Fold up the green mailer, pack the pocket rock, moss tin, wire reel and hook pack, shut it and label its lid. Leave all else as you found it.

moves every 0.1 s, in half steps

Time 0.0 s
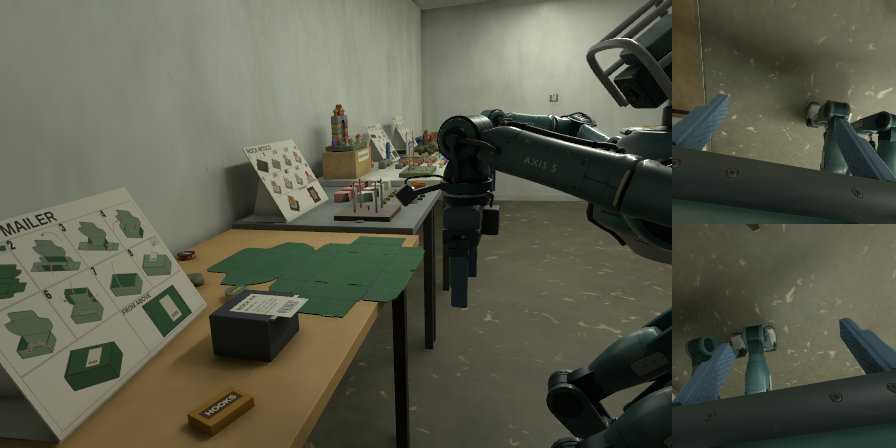C514 R613570595500600500537500593110e685527612 L542568408499600501537500593110e599534364

hold
R500496500 L500496500
R500486500e500486500 L500486500e500486500
R500474500e500472500 L500474500e500472500
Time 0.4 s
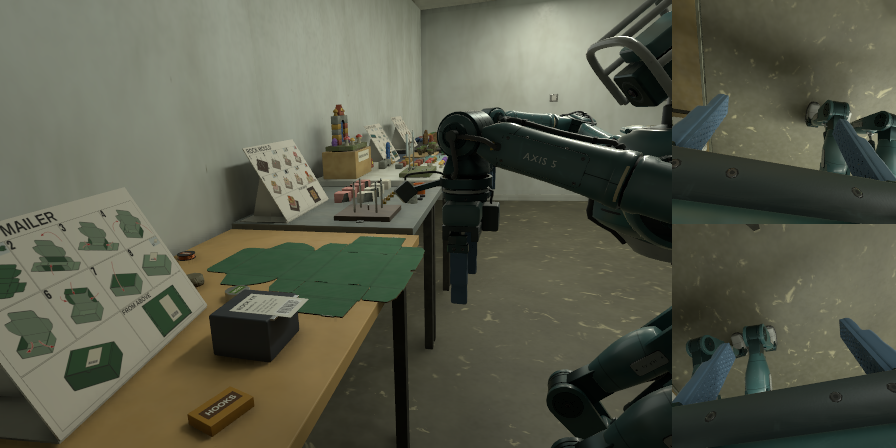C514 R612568595500600500538500593110e685526612 L542565408499600501537500593110e599533364

R500462500e500460500 L500462500e500462500
R500454500e500458500 L500454500e500458500
R500446500e499454499 L500446500e499454501
R500454500e500458500 L500454500e500456500
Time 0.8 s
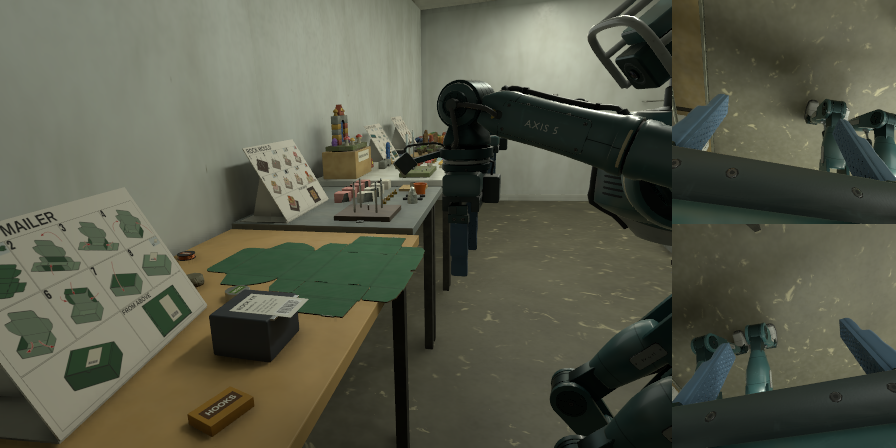C514 R612558595500600500538500593110e685517612 L542555408499600501537500593110e599524364

R500458500e500458500 L500458500e500458500
R500460500e500460500 L500462500e500458500
R500460500e500460500 L500460500e500460500
R500462500e500462500 L500462500e500462500
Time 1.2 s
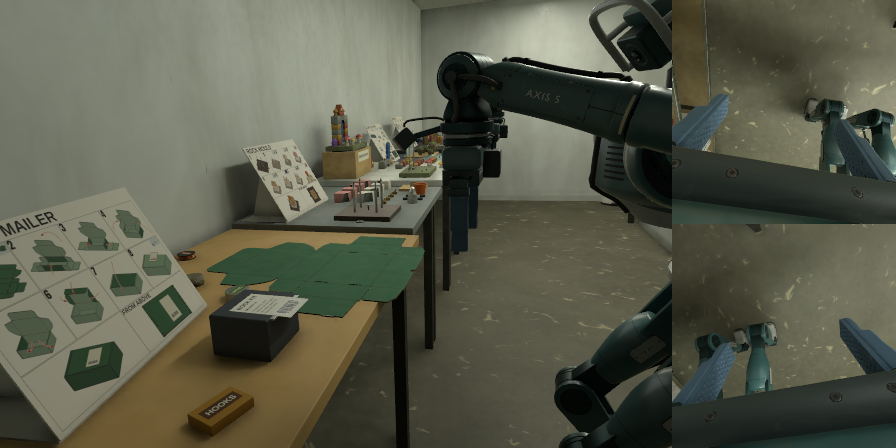C514 R612549595500600500538500593110e685508612 L542547408499600501537500593110e599515364

R500460500e500460500 L500460500e500460500
R500460500e500460500 L500460500e500460500
R500462500e500460500 L500460500e500460500
R500462500e500460500 L500462500e500462500
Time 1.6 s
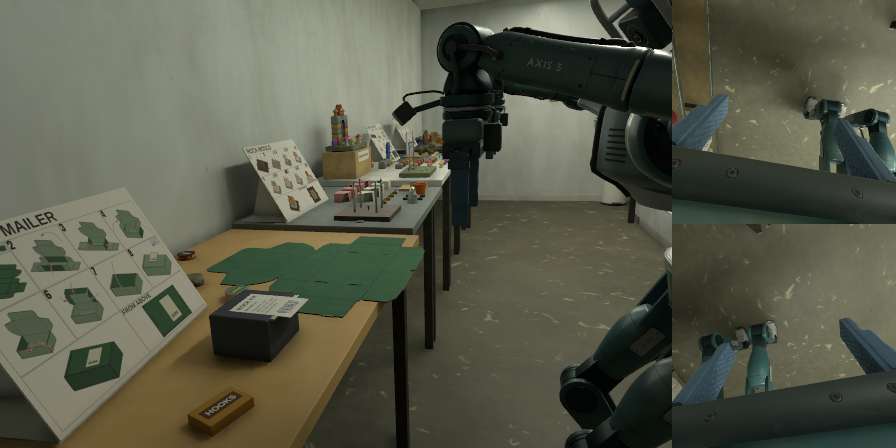C514 R612541595500600500538500593110e685500612 L542538408499600500537500593110e599506364

R500462500e500462500 L500462500e500462500
R500462500e500462500 L500462500e500462500
R500464500e500462500 L500462500e500462500
R500468500e501464501 L500468500e501464499
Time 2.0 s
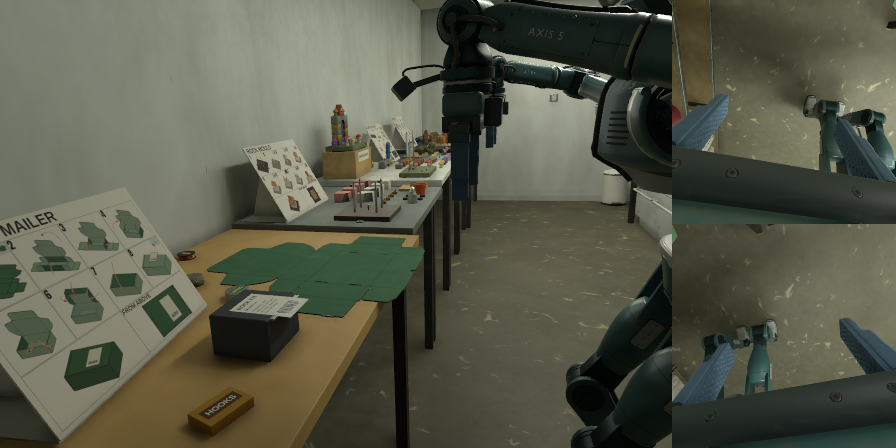C514 R612533595500600500537500593110e685492612 L542530408499600501537500593110e599498364

R500480500e501470501 L500480500e501472499
hold
hold
hold
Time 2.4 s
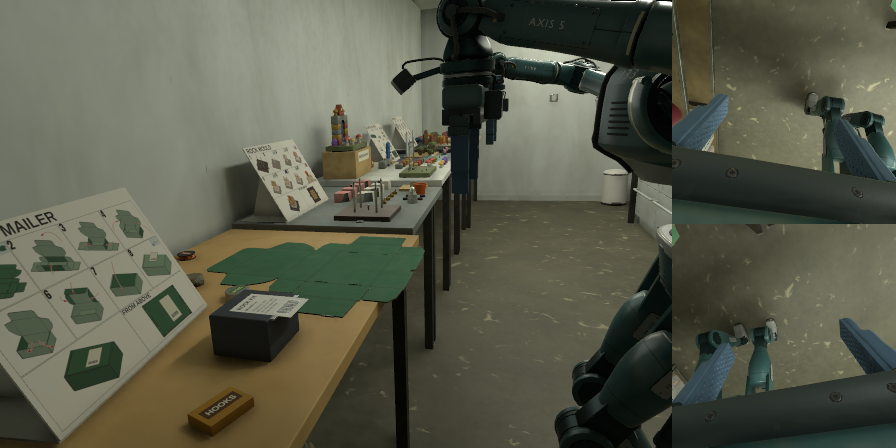C514 R613532595500600500537500593110e685488612 L542529408500600501537500593110e599495364

hold
hold
R500498500 B501500500
B509502500
B521505501
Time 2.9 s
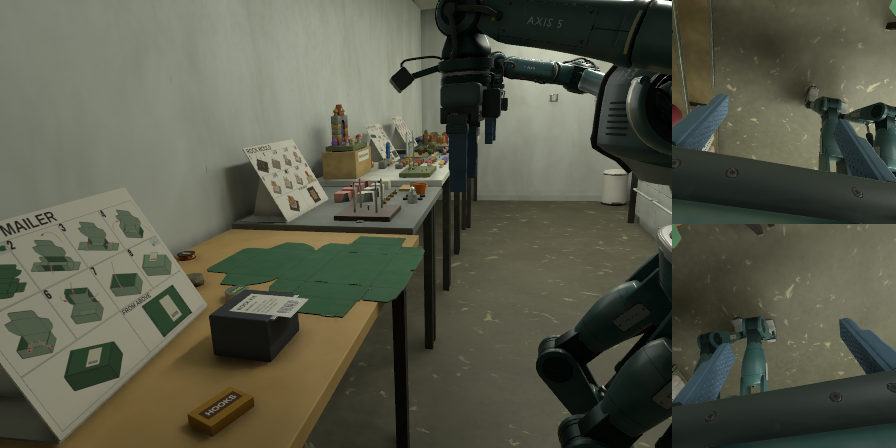C514 R611531595499600500537500593110e684488612 L540528409499600501537500593110e598495364

B535507502
B546510503
B555512503
B561513503
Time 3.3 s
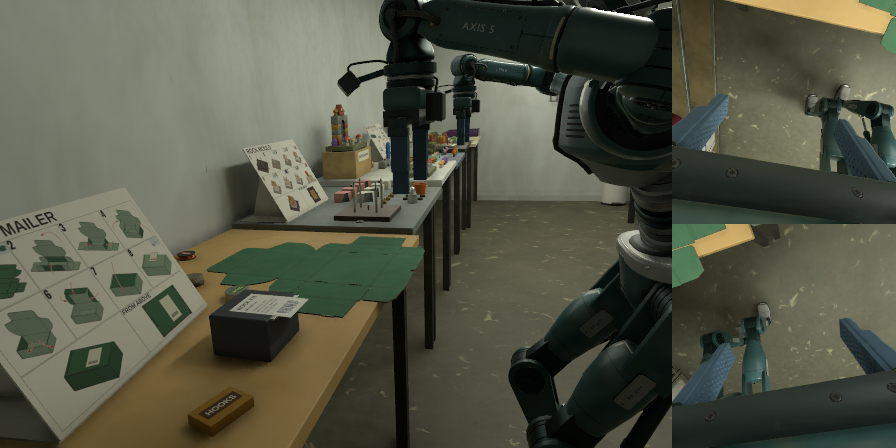C514 R589531598500600500537500593110e665488615 L520528411499600501537500593110e581495367

B562513503
B561513504
B558513504
B552511503
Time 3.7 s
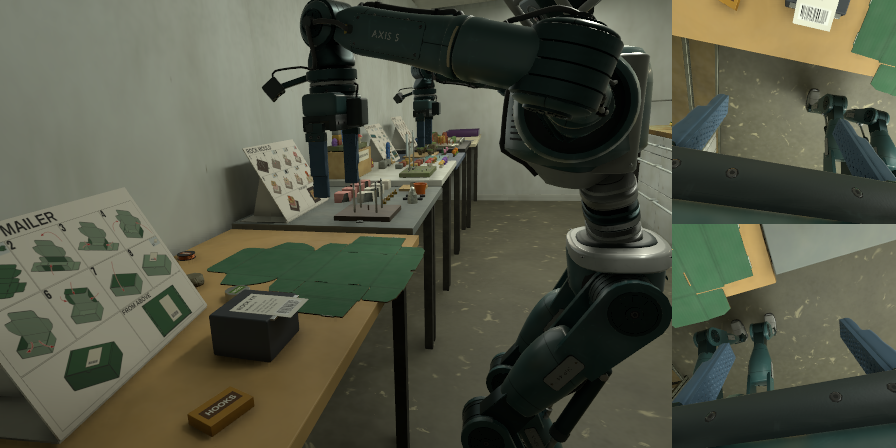C514 R562531602500600500536500593110e637488620 L494529414500600500536500593110e556495370

B541508502
B530506501
B517504501
hold
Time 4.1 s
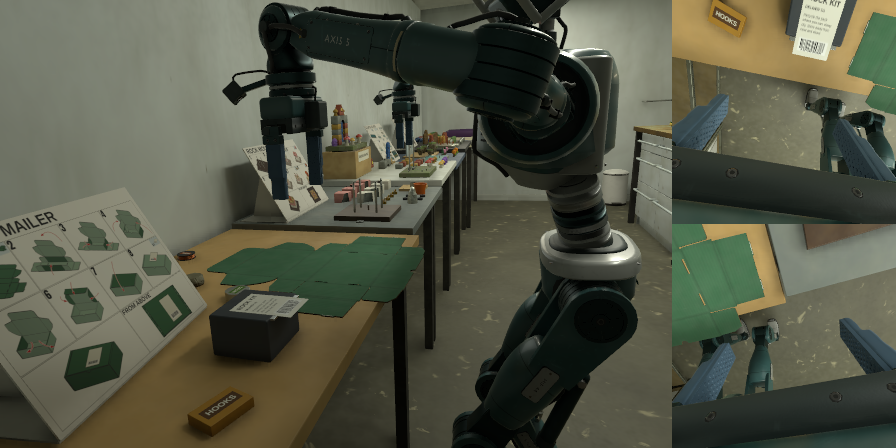C514 R550531604500600500535500594110e623488623 L483529416500600500535500594110e542495372

hold
hold
hold
hold
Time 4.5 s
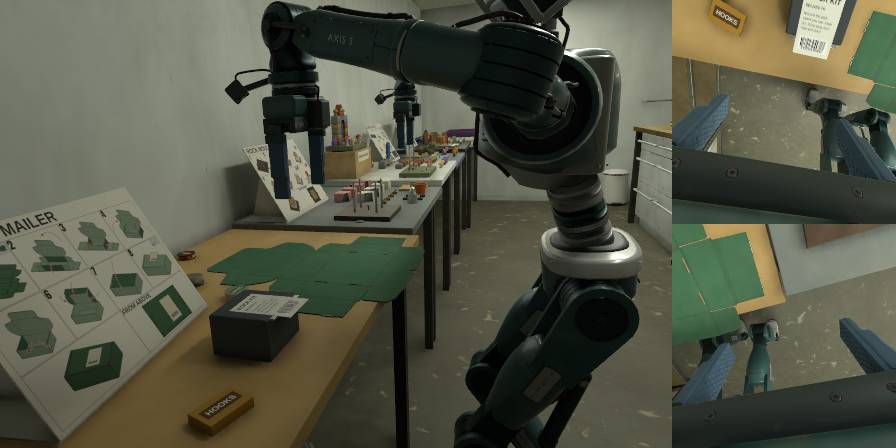C514 R551531604500600500535500594110e623488622 L484529416499600500535500594110e543495372

hold
hold
R475524492499500501460 L492520530501500499460
R449548482497500500460 L482544562501500499460e467484522
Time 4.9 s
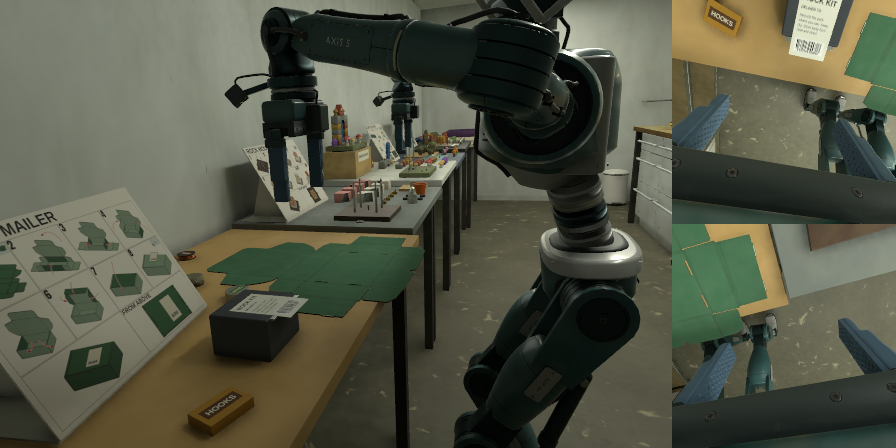C514 R548534602499600499535501594103e621488622 L483531420500600501535499594104e542494373

R428570473497500500460 L474564589503500500460e450482536
R416580468496500502460 L469570601504500498460e442480545
R411586464495500503460 L470574610506500500460e433480558
R410584466495500503460 L468574611506500500460e430484567
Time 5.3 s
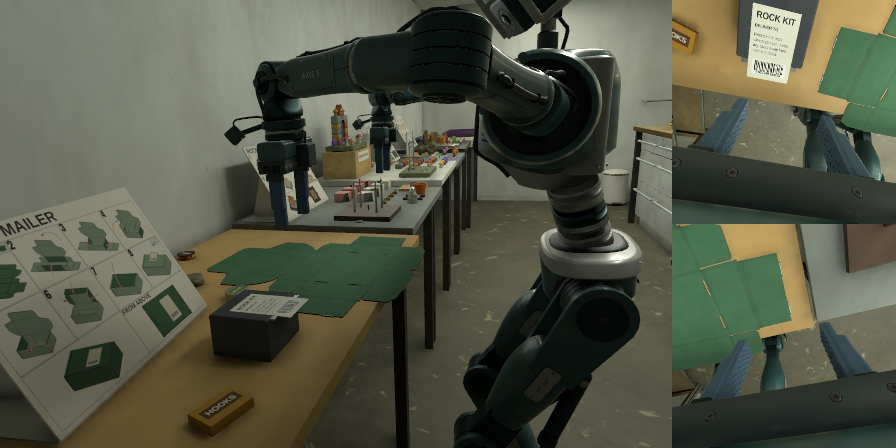C514 R530551596499600496535504593067e605487621 L477546441501600503535497593068e530489382

R410586466495500503500 L468576611506500500467
R410586466495500503500 L467574610506500500500
R410586466495500503500 L467576610506500500500
R410584466495498503500 L468574611506500500500
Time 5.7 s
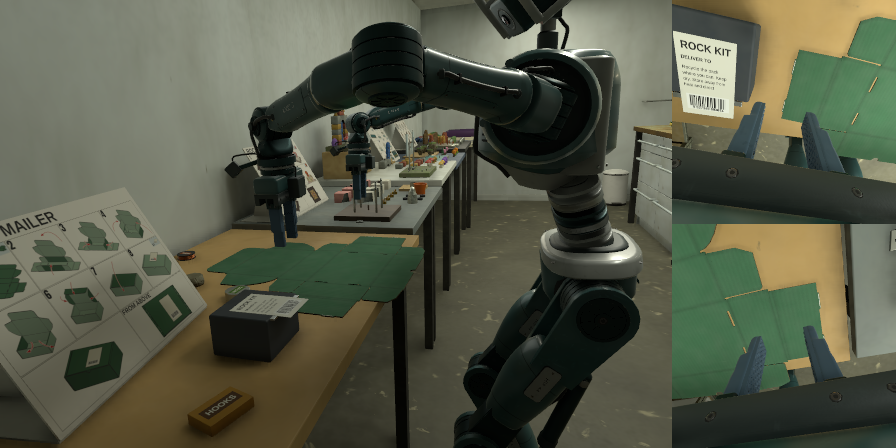C514 R512569589498600492535508593041e585493615 L471562464502600506535493593040e515489399

R412586467495498503500e415544451 L468574611506500500500
R417586470496500504500 L467574610506500500500
R436584476496500504500 L467574610506500500500
R456580483 L468576605506500500500e468546611
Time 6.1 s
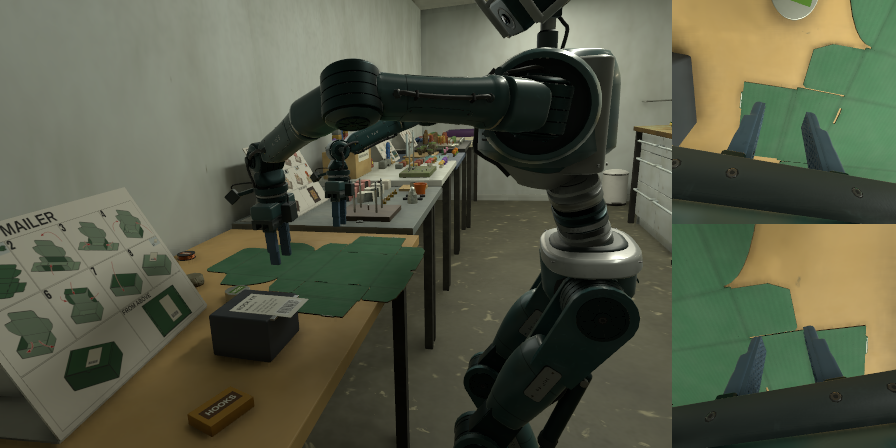C514 R497587583497599489534512593041e568504604 L464578487504599510535490593040e505497421

R477570493 L473578588
R489556498 L480578562503500500500
R497532500 L489572533
L494560513
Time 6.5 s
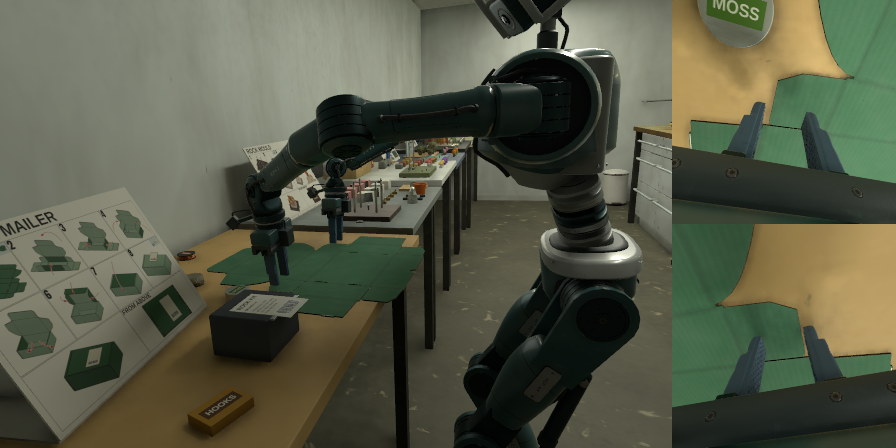C514 R494597582496599489534512593041e564512600 L461594498505599511535488593040e502508438

L497534503
L499512501
L497500500
R500500500
R500502500 L500502500
